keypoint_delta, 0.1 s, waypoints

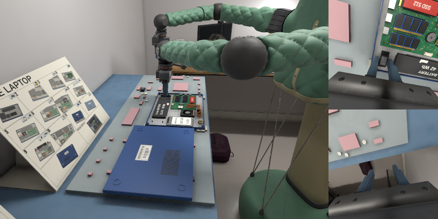R -22 343 1475, 0 100 0, -99 0 13, 52. L 0 426 1059, -2 100 0, -13 0 -99, 26. Base. Camera 467, -1 44 90, 100 1 0

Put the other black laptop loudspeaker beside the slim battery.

R501500500508501499492501501 L500500500500501500500500500 B500500500
